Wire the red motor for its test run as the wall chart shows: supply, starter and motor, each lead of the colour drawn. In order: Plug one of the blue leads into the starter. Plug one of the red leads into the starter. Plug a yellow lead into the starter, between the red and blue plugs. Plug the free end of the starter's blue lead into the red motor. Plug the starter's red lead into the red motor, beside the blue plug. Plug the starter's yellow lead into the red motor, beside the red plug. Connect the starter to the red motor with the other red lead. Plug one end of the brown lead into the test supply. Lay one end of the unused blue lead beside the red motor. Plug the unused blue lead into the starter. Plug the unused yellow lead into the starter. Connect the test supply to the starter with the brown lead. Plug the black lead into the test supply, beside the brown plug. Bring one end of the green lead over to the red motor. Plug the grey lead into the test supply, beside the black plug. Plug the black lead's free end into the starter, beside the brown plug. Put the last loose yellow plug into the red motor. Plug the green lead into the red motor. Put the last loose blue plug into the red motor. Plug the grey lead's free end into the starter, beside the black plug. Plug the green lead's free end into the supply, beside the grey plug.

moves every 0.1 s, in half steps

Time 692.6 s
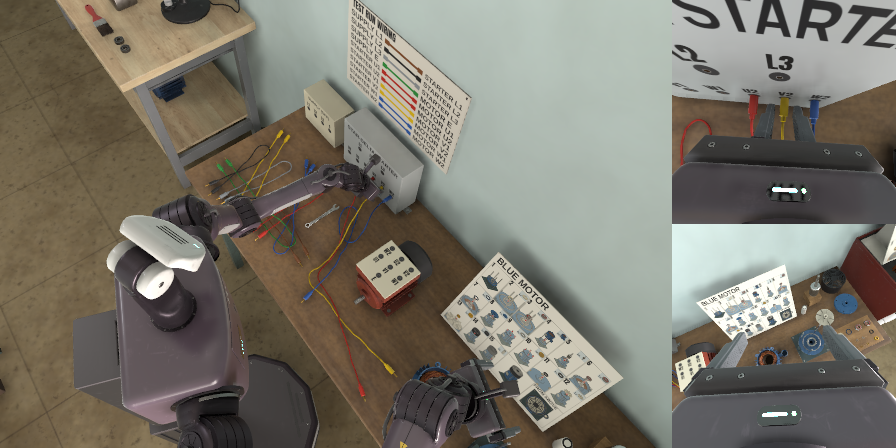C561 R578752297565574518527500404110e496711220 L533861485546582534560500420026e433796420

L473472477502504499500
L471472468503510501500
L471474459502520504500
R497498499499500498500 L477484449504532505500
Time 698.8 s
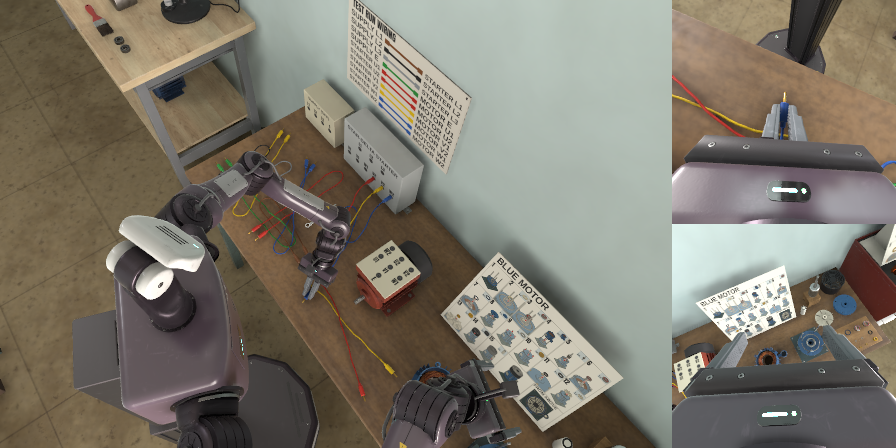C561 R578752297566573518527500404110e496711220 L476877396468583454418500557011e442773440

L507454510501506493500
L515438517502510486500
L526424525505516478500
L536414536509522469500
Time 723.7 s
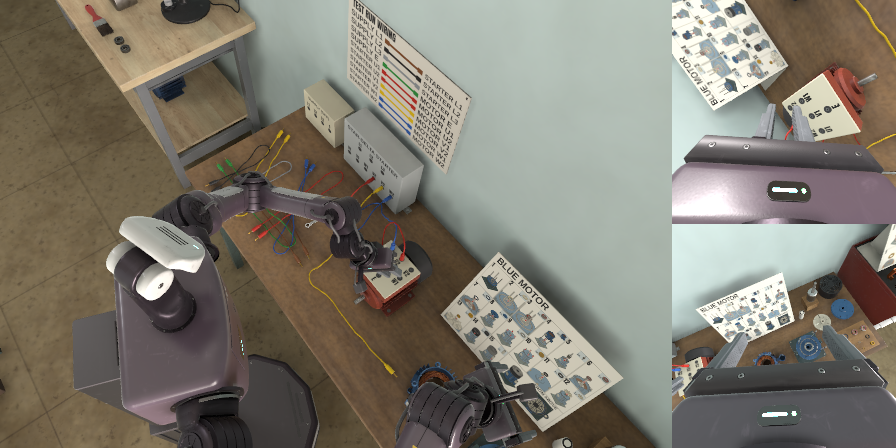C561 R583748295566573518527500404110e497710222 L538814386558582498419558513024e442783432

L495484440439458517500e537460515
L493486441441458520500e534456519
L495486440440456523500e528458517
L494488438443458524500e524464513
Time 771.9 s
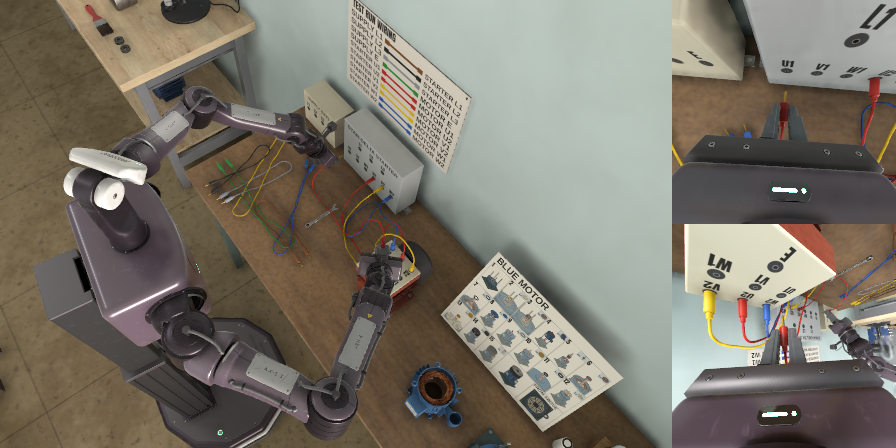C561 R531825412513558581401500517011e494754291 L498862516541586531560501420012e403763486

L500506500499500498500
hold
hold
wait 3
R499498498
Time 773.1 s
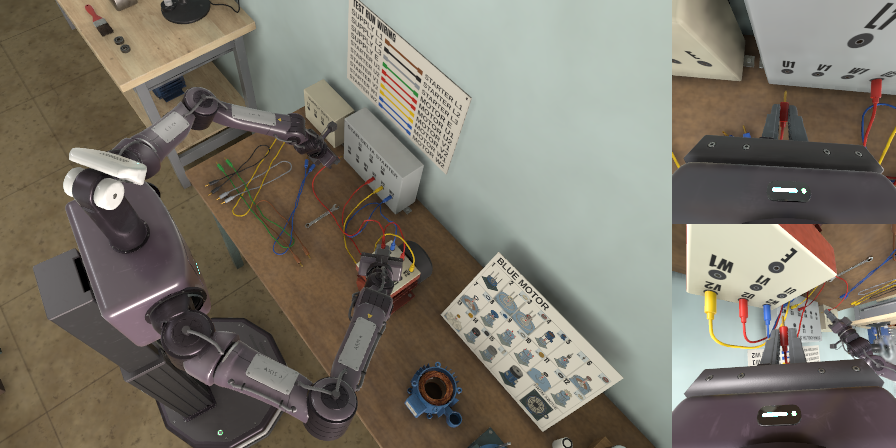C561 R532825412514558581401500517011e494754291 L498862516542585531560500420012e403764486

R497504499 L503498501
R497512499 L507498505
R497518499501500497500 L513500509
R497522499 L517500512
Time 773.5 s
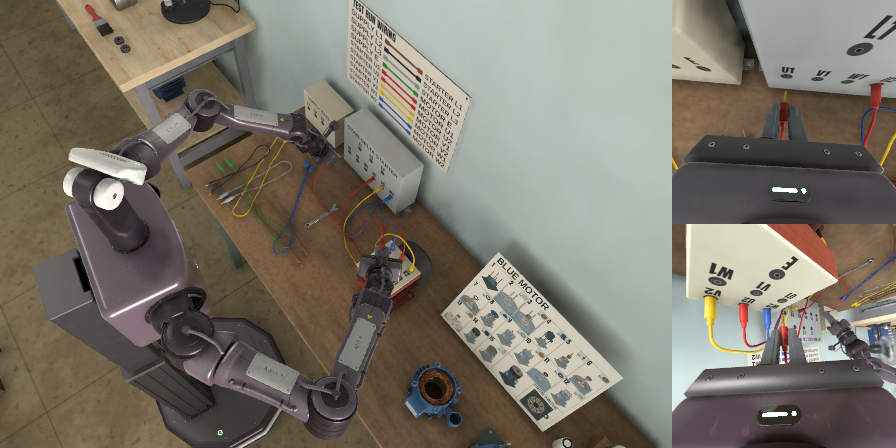C561 R531827412514557581401500517011e495755292 L500863517542585531560500420012e406765484

R497524499 L515498513
R497520499e505506515 L513498509
R496516497e505504515 L511498508
R497514499 L510496506
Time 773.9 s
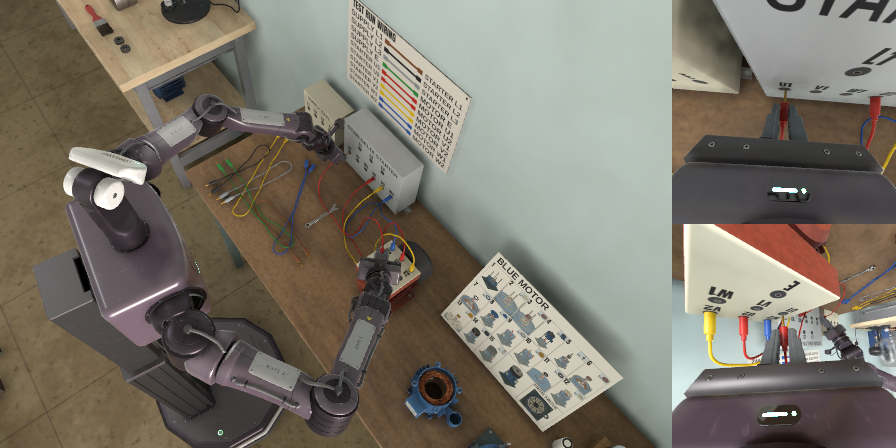C561 R531832412514557581401501517011e495757293 L504863520542585531560500420012e410766481

R497512499 L506496508
R499508498 L506498504500500500500
hold
hold
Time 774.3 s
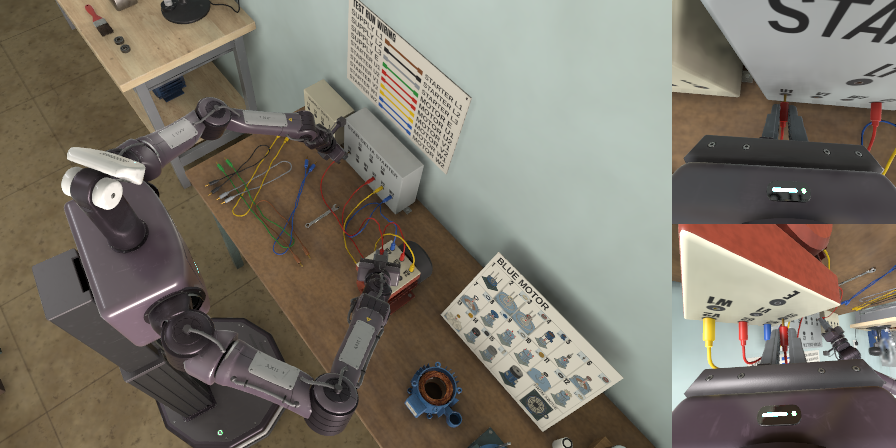C561 R531834412514557581401501517011e495758294 L505863521541586531560500420012e412767479

R499516498498500501500 L510498506
R499528498 L518498514
R498536496 L521500516
R498538496 L524500517
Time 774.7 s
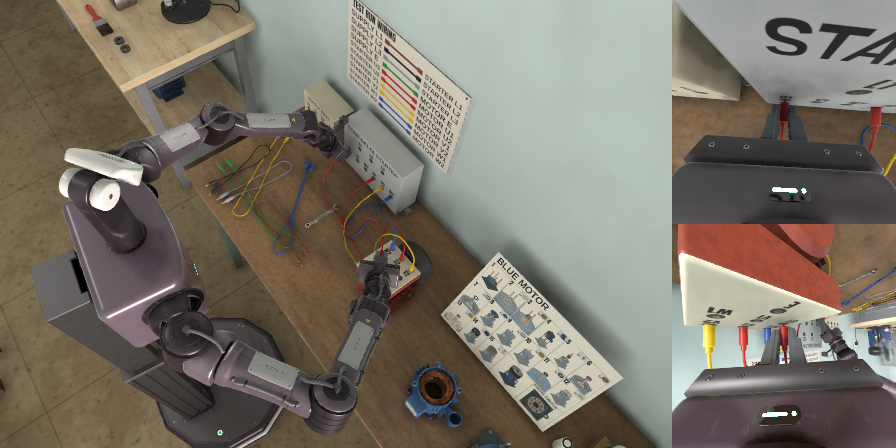C561 R531836412514555582401501517011e495759295 L507863523541586530560500420012e417769475

R499538498 L520500514
hold
hold
R498522496 L511500508
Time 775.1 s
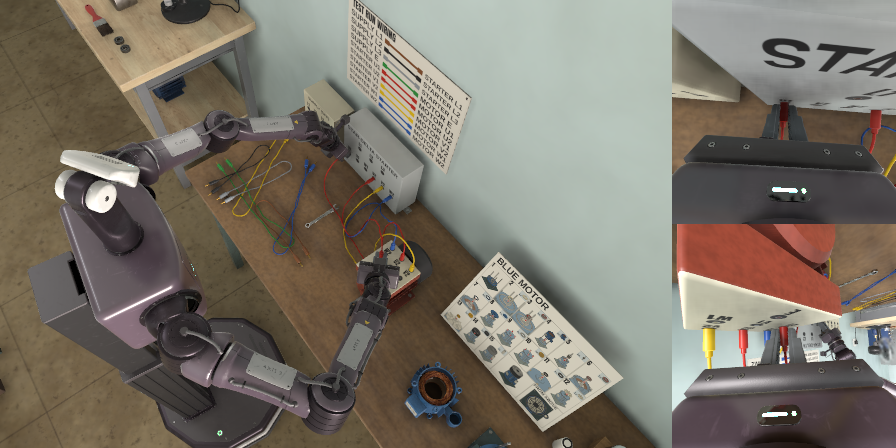C561 R531837412515554583401501517011e495760296 L507863523540587530560500420012e420770472

R498514496 L506500504
R498506496 L500500500
R498498496 L496498495
R498496496 L496498495
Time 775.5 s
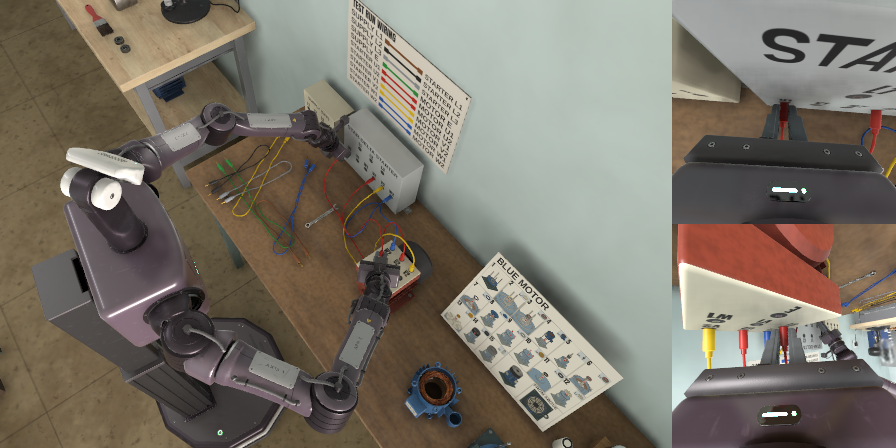C561 R531837412514557581401500516011e495759295 L507863523541586531560500420012e416768477

L496498495
hold
hold
R498496496500500500512 L496498495500500500512
hold
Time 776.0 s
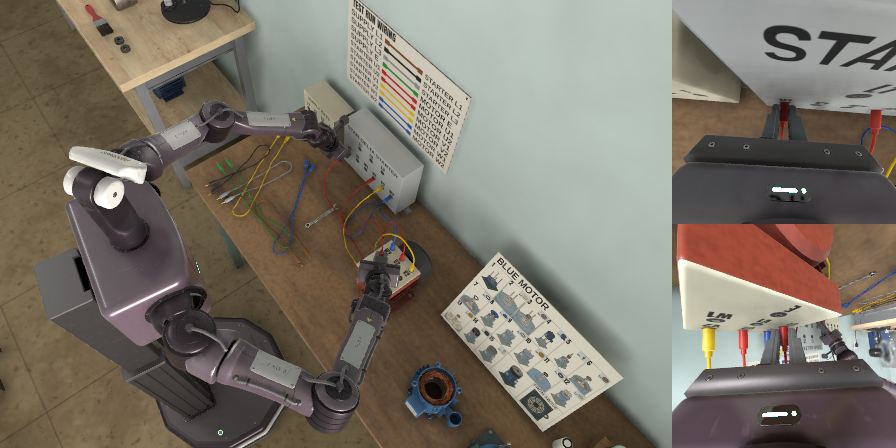C561 R531837412514557581401500517011e495759295 L507863523542586531560500420012e415768478

hold
R498496496
hold
hold
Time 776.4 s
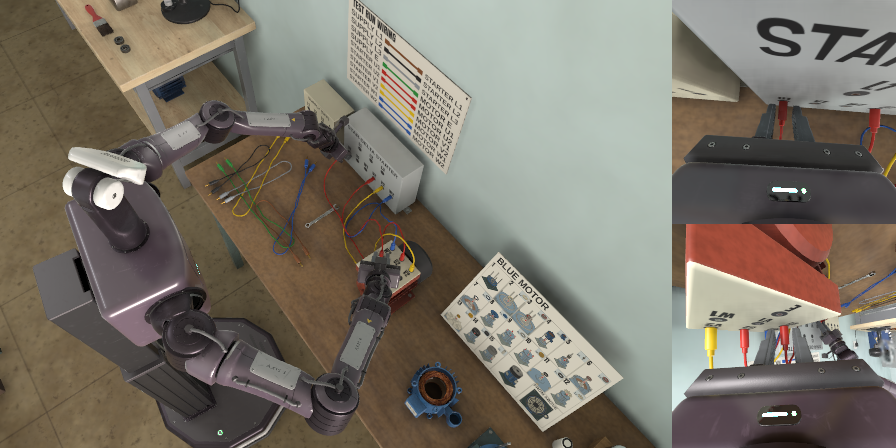C561 R531837412514557581401500517023e495759294 L507863522541586531560500420024e415768477

R497496499 L495496498
R496490493 L490490494
R494480483 L483480488
R492470475 L476470483500502500500
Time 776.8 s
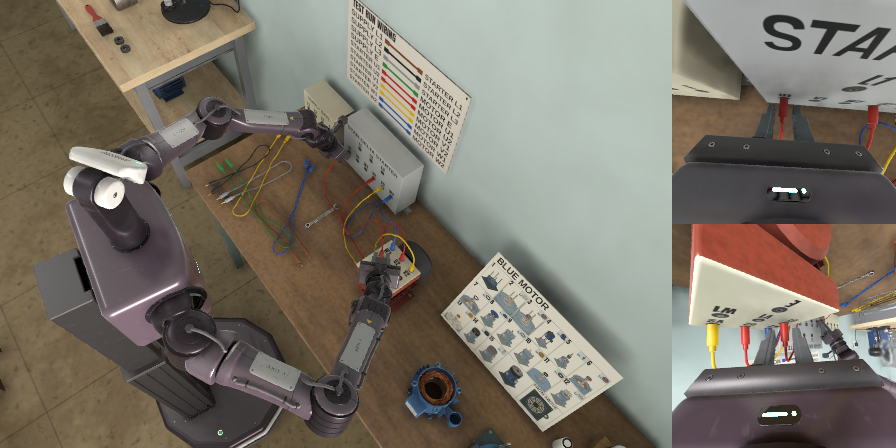C561 R531835410514557581401500517023e494758292 L505861521541586531560500420024e412766480

R492462470 L471456477500506500500
R493454472499502503500 L467446469501514502500e462456532
R495446480499508507500 L470440461501524502500e457456530
R496438493500514513500e497476490 L474440448502536504500e454460525
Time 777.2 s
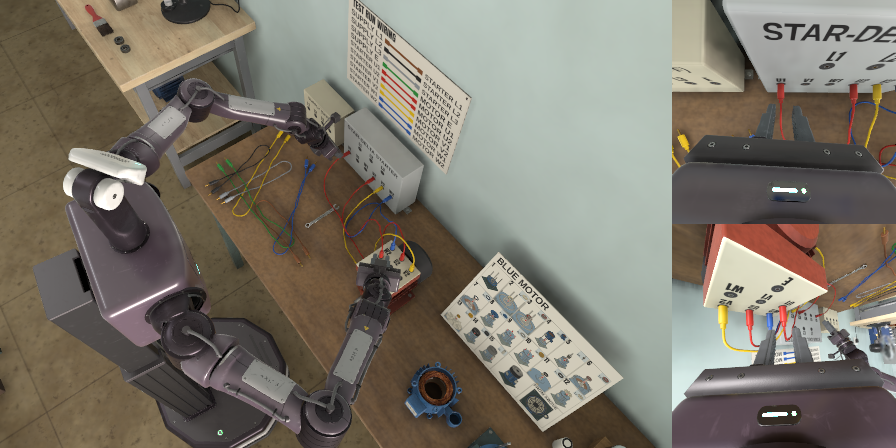C561 R530825405515558580402498520023e491754285 L499850515544586527551501414024e400757488

R497430508500518522500 L479444430504546503500e456462519
R498424519500524527500 L481454411504554503500e467468514
R498426523500526527500 L478466397504558503500
R499438521501524524500 L472478389502558504500
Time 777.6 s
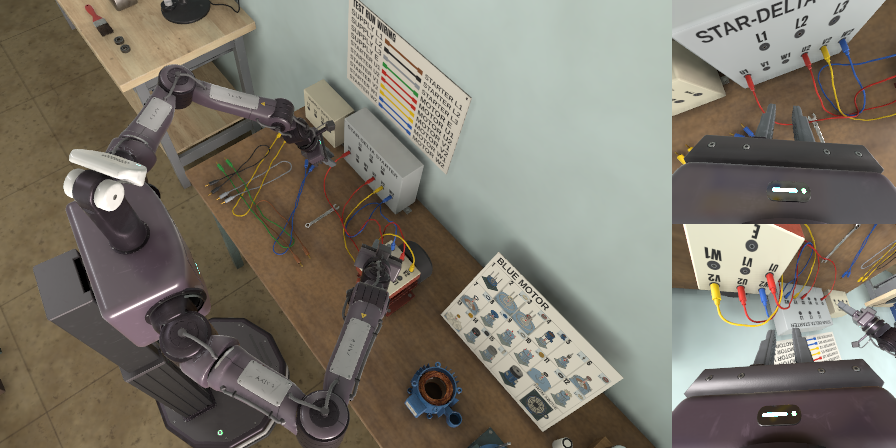C561 R530809408517561578409480536023e491749285 L494840496550586511514505401024e390750492

R499452516502518517500 L466486385499556503500
R499474507501510511500 L454496384498556505500e484490503
R499488503500504504500 L447502388495554504500e487488500
L446506390495552503500
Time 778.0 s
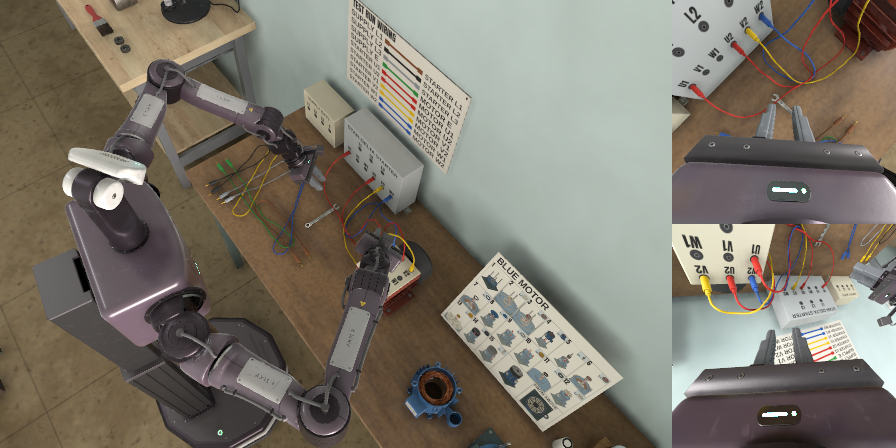C561 R530802411519562576415471544023e492746287 L485838471547587489472504404024e385747494

L449512396495550503500
L454518407494546501500
L459532420493538499500
L466542434494530496500
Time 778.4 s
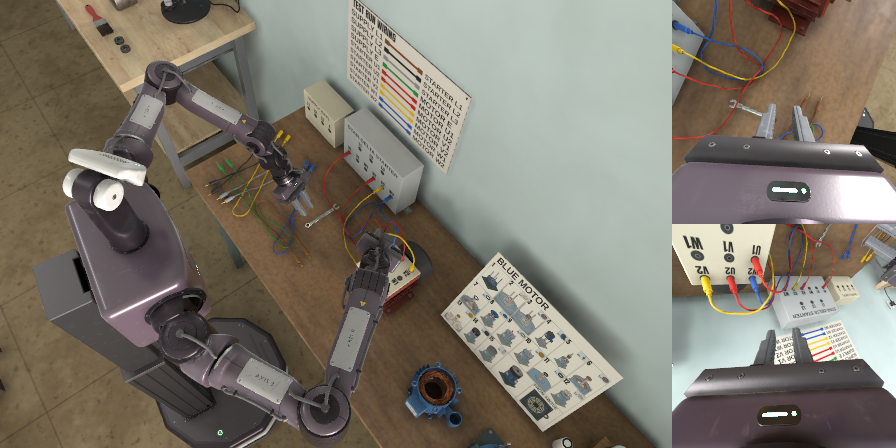C561 R530802410519562576415471544023e492746287 L475843450540587471441500419024e383749494

L472550443494526496500
R497498499 L474554448496524495500e526522494
L478556451496522495500
L478556455496520495500
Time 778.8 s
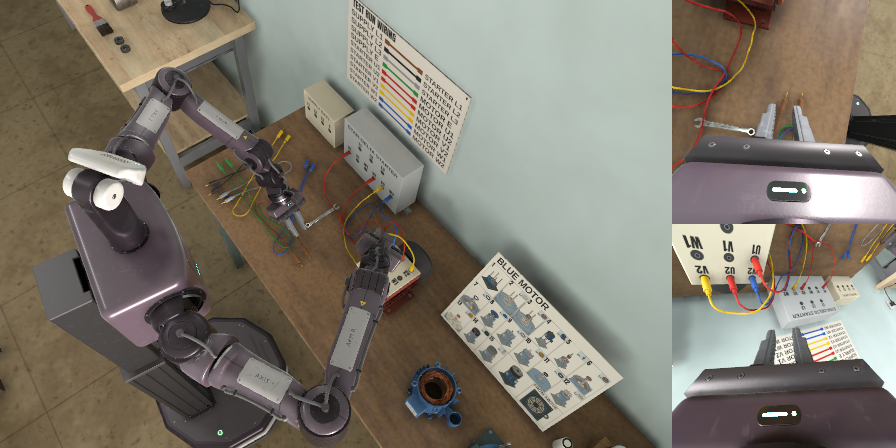C561 R530802411519562576415471544023e492746287 L470855439536584460427499432024e387754493

L477552458496518495500
L482544462496516495500
L486534471496512495500
L489522481498508496500
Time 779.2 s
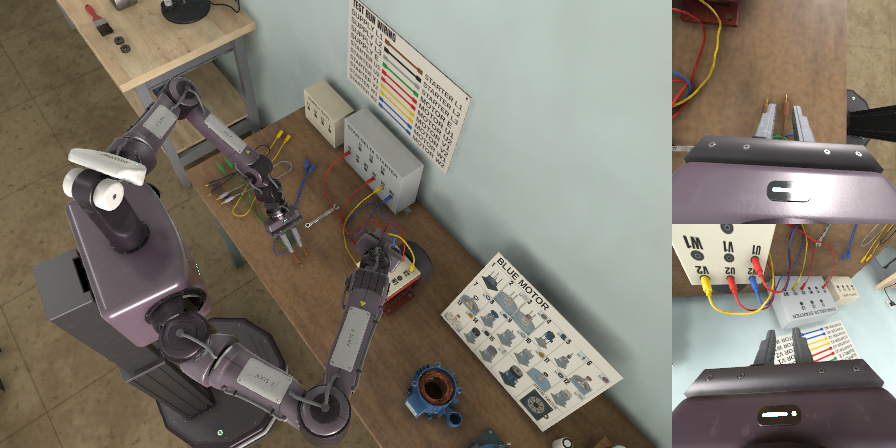C561 R530802411519562576415471544023e492746287 L466866430533582453419499442024e391761491

L493510490
L496504495
L497500499
hold
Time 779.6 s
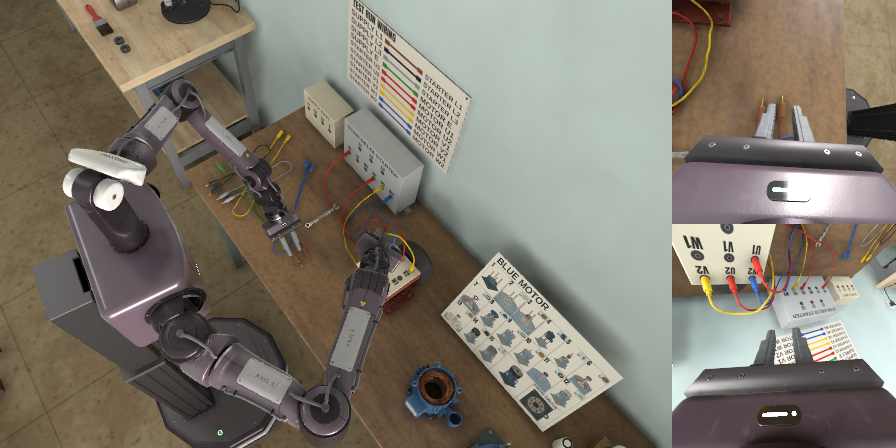C561 R530802410519562576415471544023e492746287 L465867429533582452418500443024e391762491

hold
hold
hold
L498500501
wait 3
L502516495503500501500
L505536493506500504500
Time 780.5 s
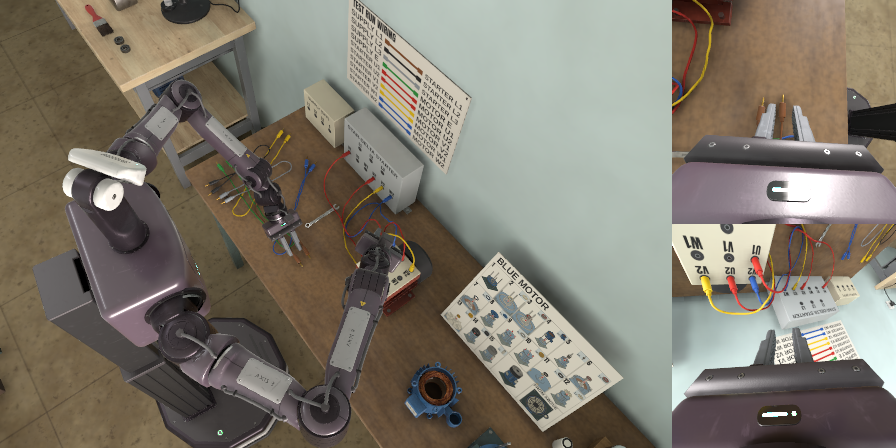C561 R530802411519562576415471544023e492746287 L466869429533582453418500443024e392763490

L506544490e540518482
L505542493504500503500e536518482
L502534495e522522485
L500522496
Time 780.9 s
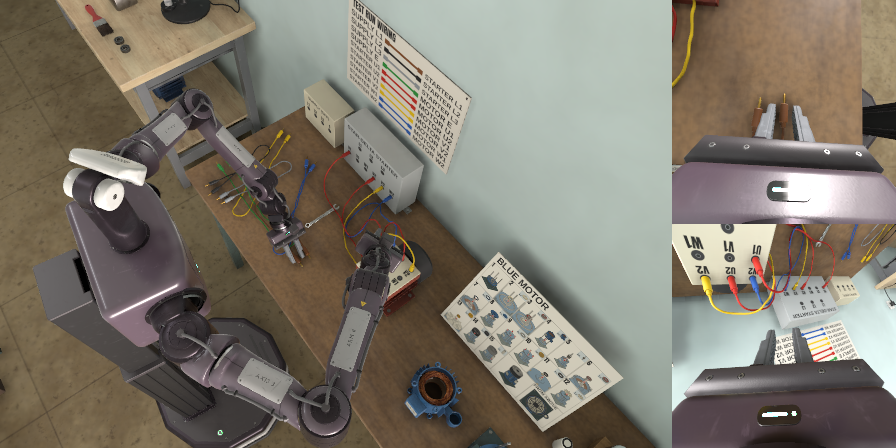C561 R530802410519562576415471544023e492746287 L467878428531584455418500443024e399767487

L499510498
hold
hold
L497498499500500500477
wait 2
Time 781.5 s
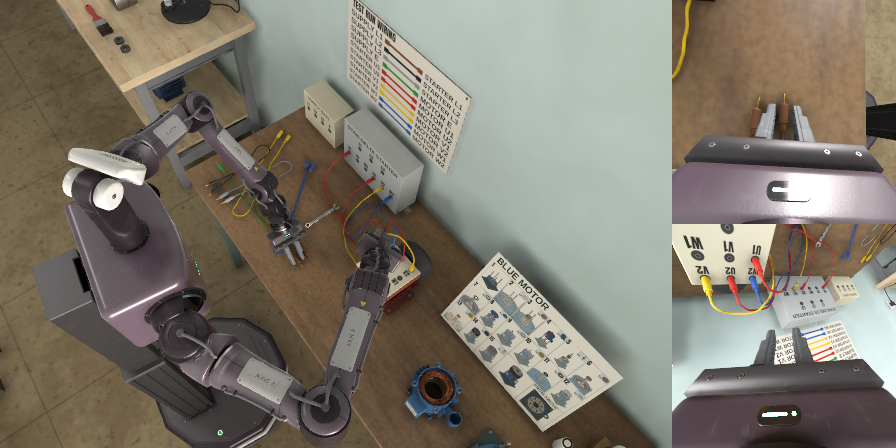C561 R530802410519562576415471544023e492746287 L467880427531584455418500443024e399768487

L498500501
hold
hold
L497498499
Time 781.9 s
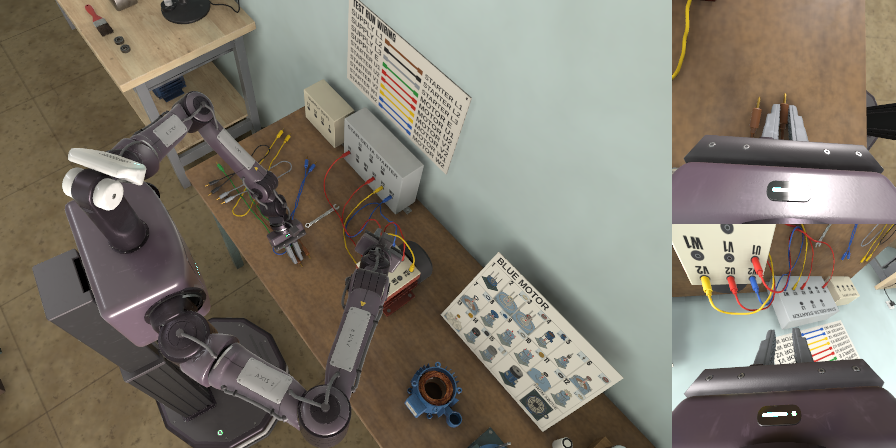C561 R530802410519562576415471544023e492746287 L467880427531584455418500443012e399768486

L498492501
L496484502
R497498499501502502500 L496472502
R496498497501506506500 L495464504502498499500
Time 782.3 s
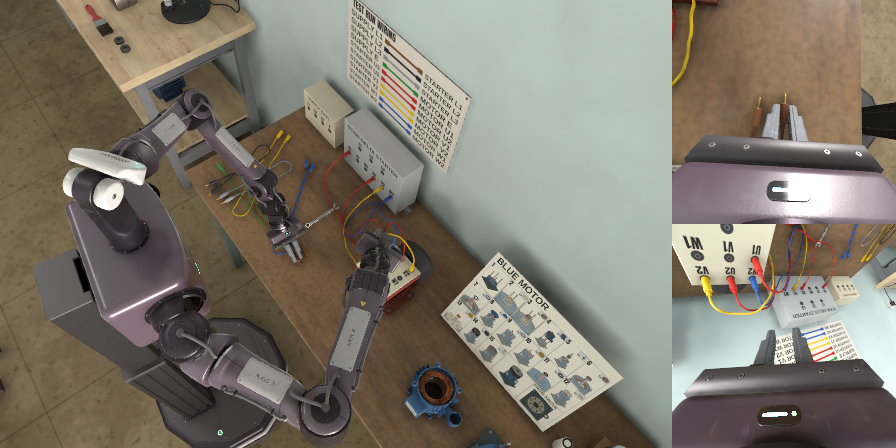C561 R530802410519562576415471544023e492746287 L467876428531584455418500443012e398766488

R494500496502512513500 L493462504502496499500
R493500495503520519500 L494462501501494502500
R492500493503530530500 L494468496501490502500
R491502491503538538500 L496474495501486502500
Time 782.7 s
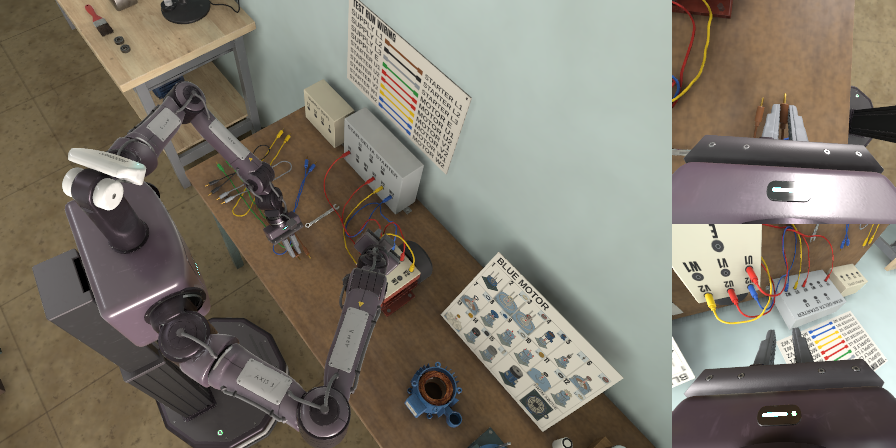C561 R529803409521564574429458556023e492747286 L466869428533585458421500439012e394762490

R488502490503542543500 L495478494501484502500
R488502490506544544500 L495482494503484501500
R488504488506546544500 L495482494503484501500e499490503
R489502487506548544500 L496482491500484500500
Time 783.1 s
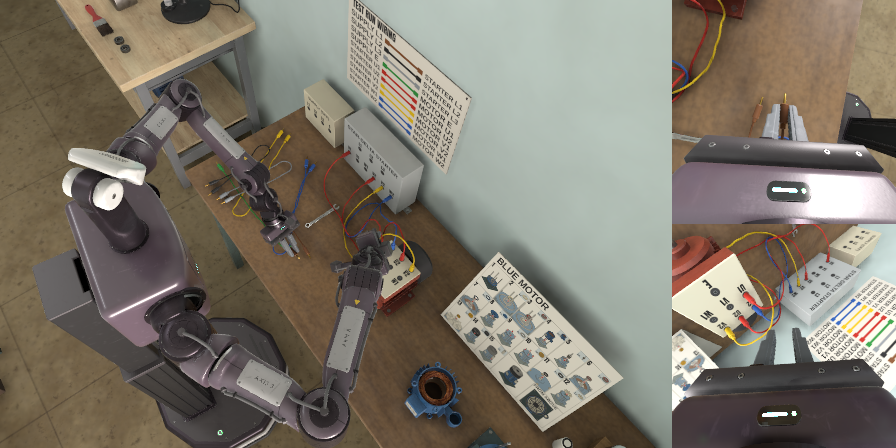C561 R527804407523568570469437572023e492748286 L465864427536586464429500429012e392761491

R490502489508550543500 L496482491500484500500
R490502489508550543500e506498508 L494482492500482500500
R488502488507550541500e506496508 L495480494502482499500
R488502488508550539500e506498508 L495480494502484499500
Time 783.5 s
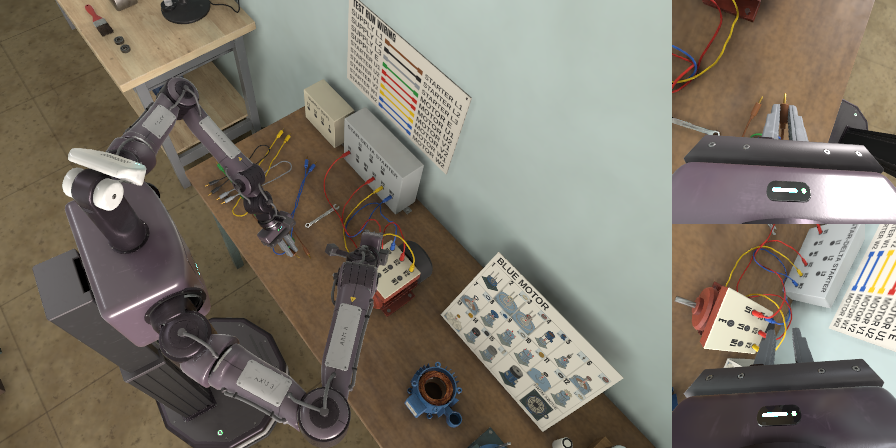C561 R526804405526572564519431570023e492748286 L464860425541586469439501420012e390760492

R488502488509552540500 L496480491500484500500
R490502489510552539500 L496482491500484500500
R490502489510552538500 L495482494502484499500
R489502487509554536500 L495482494500484500500
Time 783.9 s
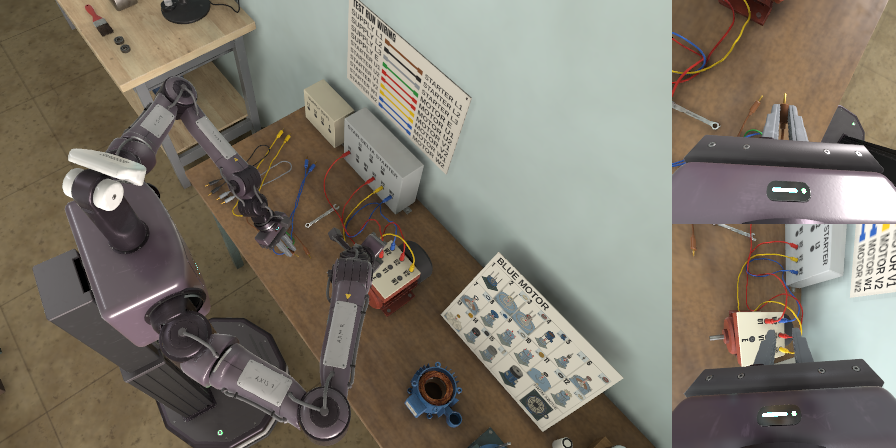C561 R524805402528576559563439548023e493748287 L464856423545586475450501413012e389760492

R488502488510554535500 L495480494499482498500
R488502490512554534500 L495482494499482498500
R488502488512556534500 L494482492499484498500
R489502487512556534500 L496480491501484497500
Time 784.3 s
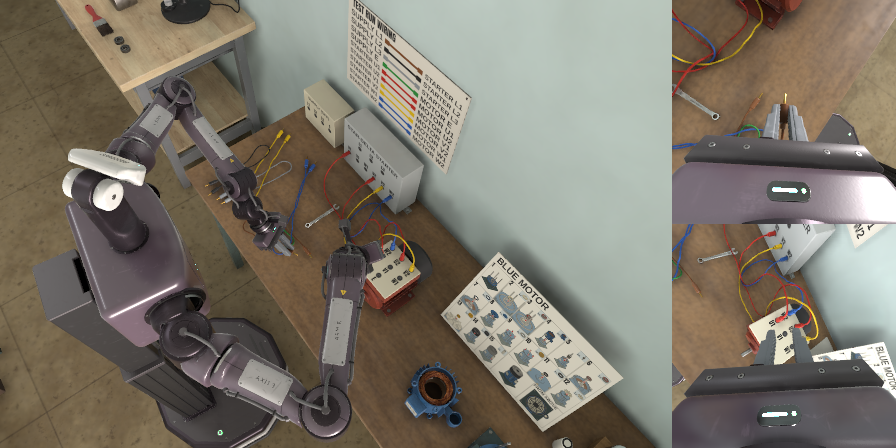C561 R521806400531579553590458510023e493750288 L463852422549585481462501408012e388761492

R490504489511556532500e509498513 L496480491500484496500
R490502489512556530500e507498514 L496480491498484496500
R488502488514556529500e506500508 L495482494499484498500
R488502488514554529500 L494482492499484498500
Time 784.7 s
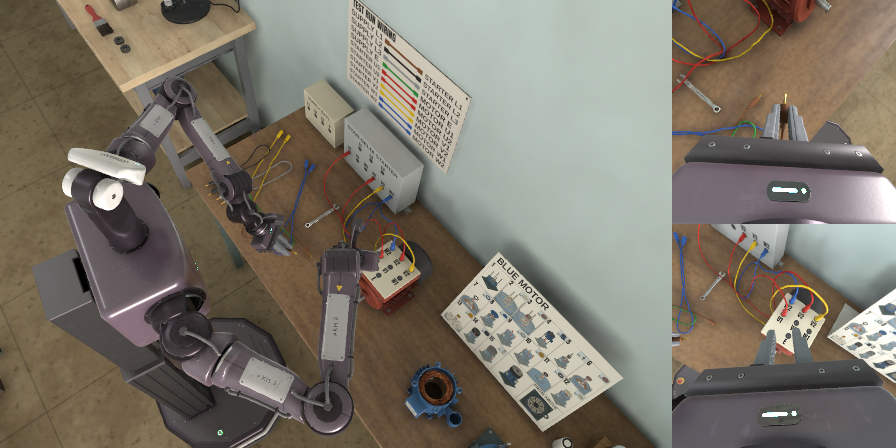C561 R519807397534581547592481466023e494749290 L462848420553584487474501403012e388761492

R490500489511548523500 L495484494498486496500
R491500491510542520500 L495486494498488496500
R493500495509530513500 L496490497499492498500
R496500495506518508500 L498494496500496500500
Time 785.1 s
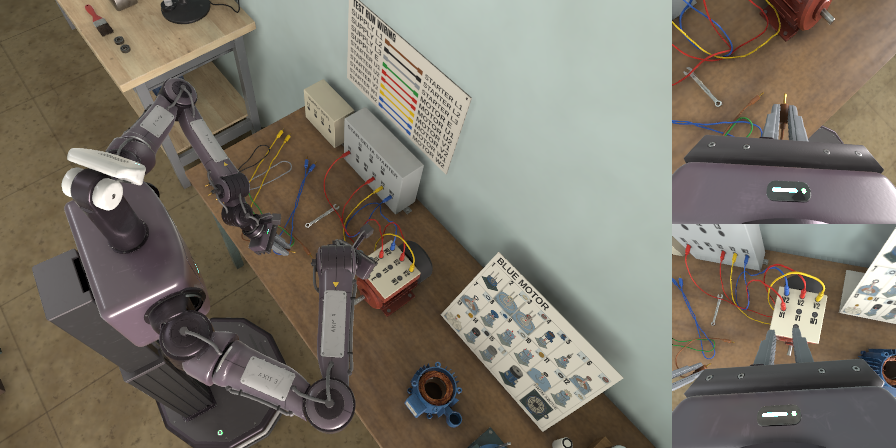C561 R518807396536583543579498438023e495750292 L462845419555583491483500401012e389761491

R496500497502510504500
hold
L498498501
Le504494500
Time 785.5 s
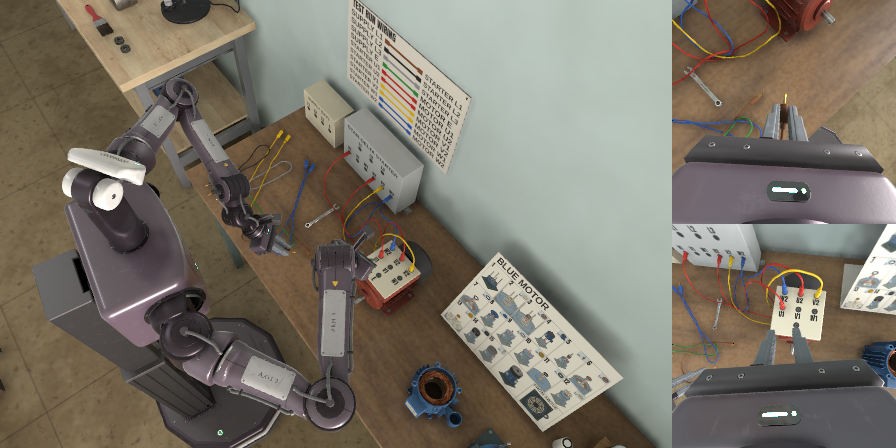C561 R518807395536583542576500435023e495750292 L462845419555583491484500401012e389762491

R497498499
hold
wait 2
L497500499
L496500497
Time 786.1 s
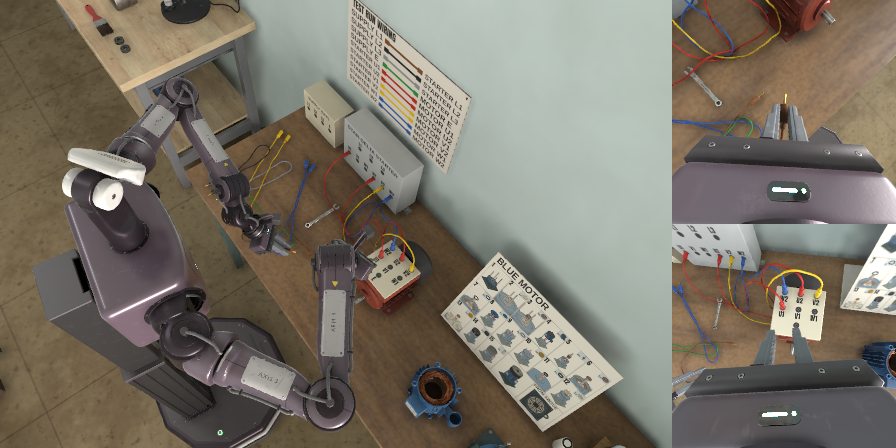C561 R518807395536583542576500435023e495750292 L462845419555583491483500401012e390761491

hold
L497500499
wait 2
B500502501
B500510504
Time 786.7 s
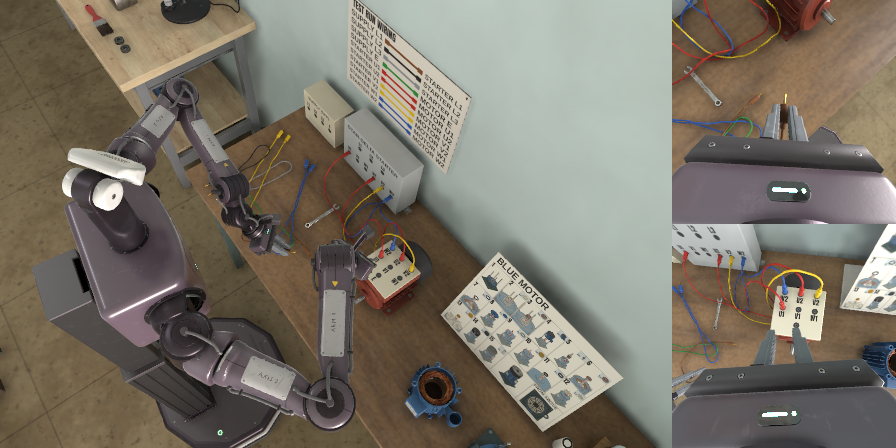C561 R518807395536583542576500435023e495750293 L462845419555583491483501401012e390761492

B500520508
B500530512
B500539516
B500547519
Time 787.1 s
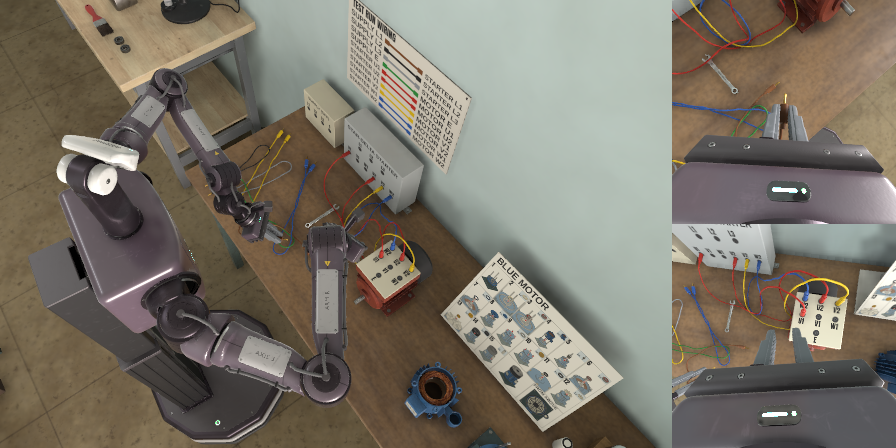C561 R511807411534583544578501438023e492750308 L453845432555583493487501401012e378761503

L495498503499500498500 B500553522
L497498499 B500557524
B500559524
B499559524
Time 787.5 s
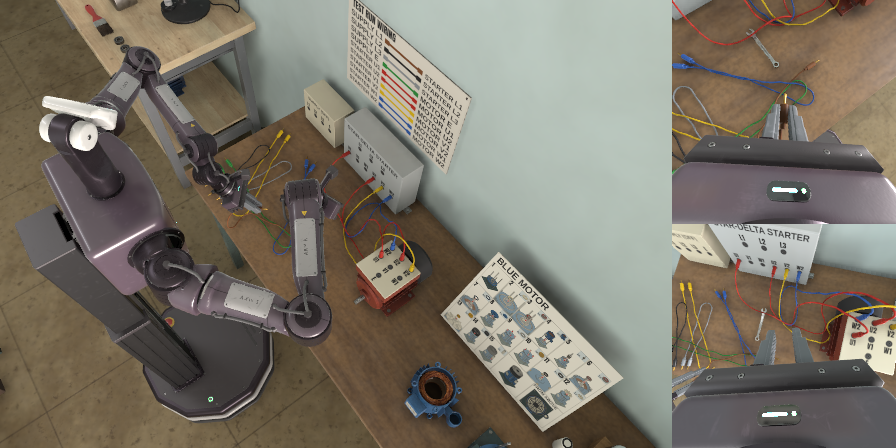C561 R494807442531583546582500443023e482750337 L435845459556583497494500400012e356761524

B499558524
B500555523
B500550521
B500543518
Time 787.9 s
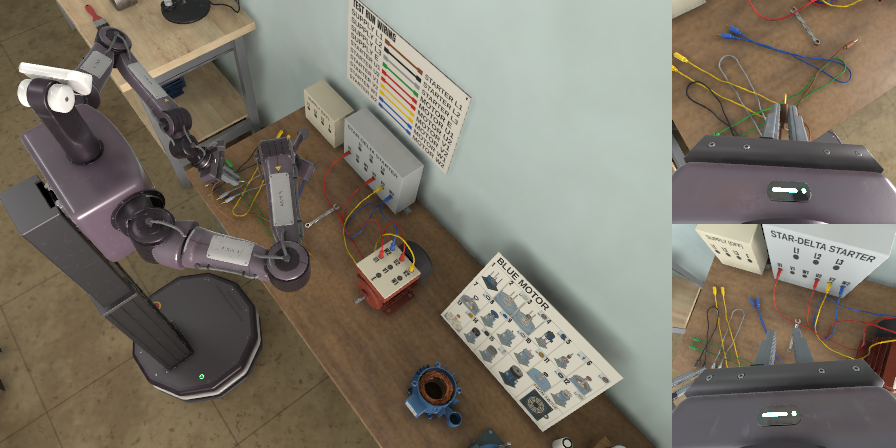C561 R475807471528583548586500449023e471750365 L415845485556583501501500400012e332761542

B500535514
B500525511
B500515507
hold
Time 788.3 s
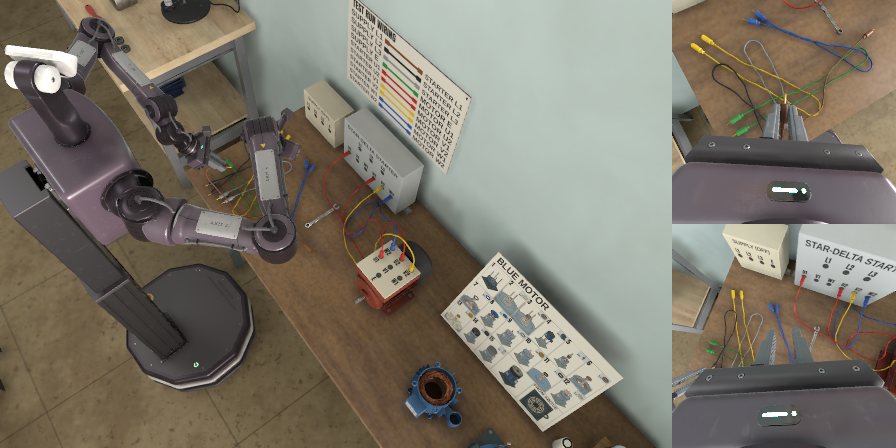C561 R465807485527583549588500452023e465750378 L405845496556582503505500400012e320761551

hold
hold
hold
hold
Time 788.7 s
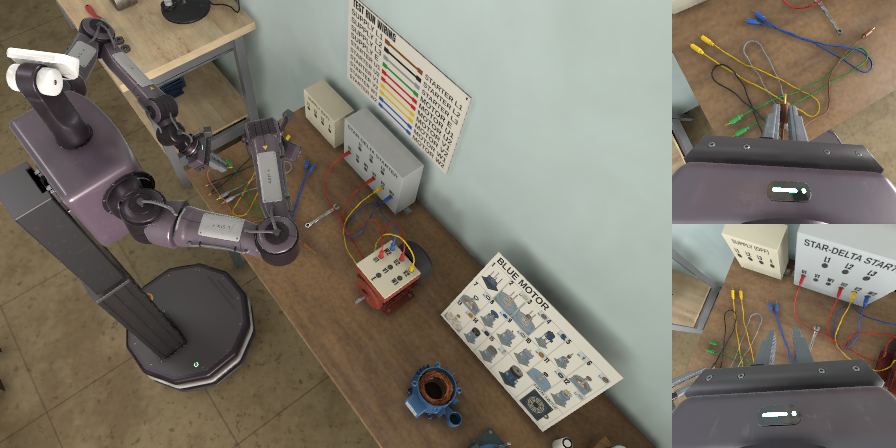C561 R466807484526583549588500452023e466750379 L406845495556583503505501400012e320761551

R495500503
R497508508
R503520516
R508538530
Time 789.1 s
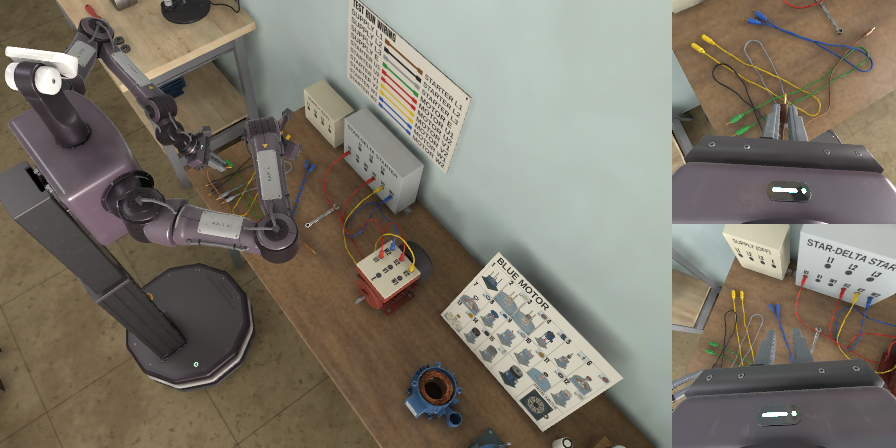C561 R466810487526583549588500452023e466751381 L405845496556583503505500400012e320761551

R510556542
R510572557500498500500
R511580564
R513582563501498497500e496534560
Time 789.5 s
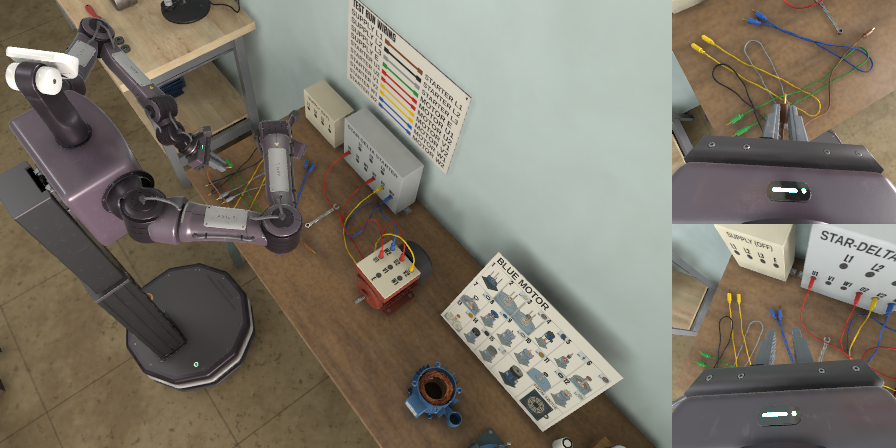C561 R469825499526584549588500453023e466759392 L406845496556583503505500400012e320761551

R513580558e491534560
R512576552e489536554
R510574544e486536549
R509572536e484534546
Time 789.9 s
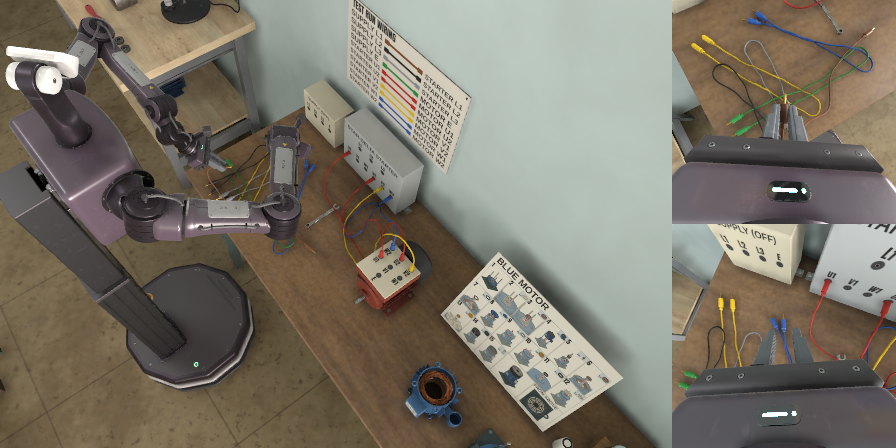C561 R472843511526583549589499454023e464766403 L406845496556583503505500400012e320761551

R509568531e484530541
R509566527e482528540
R509564527
R507556523
